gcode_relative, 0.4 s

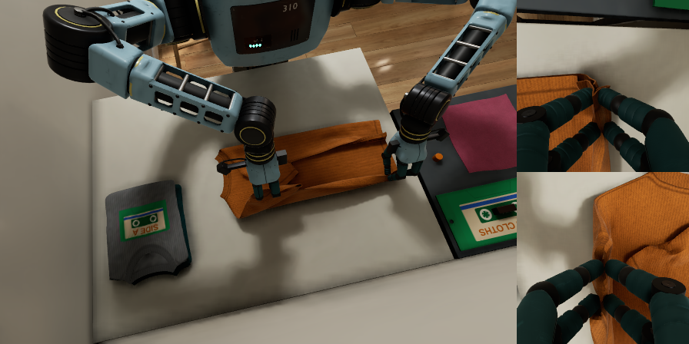R 484 -105 113, 27 0 -96, -96 0 -27, 0, tips 18 -7 132, 19 9 131, -19 7 132, -19 -10 132. L 496 244 47, 33 0 -94, 94 0 33, 0, tips 18 2 131, 19 -13 130, -19 -9 131, -19 7 132. Base. Camera 677 -139 754, -35 4 -93, 21 98 -4

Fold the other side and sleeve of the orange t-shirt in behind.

T1 G91 G1 X-30.3 Y0.0 Z-13.7 A0.1 B-3.0 C0.1 S0.4
T2 G91 G1 X-8.4 Y0.8 Z-2.0 A0.1 B-4.9 C0.0 S0.6
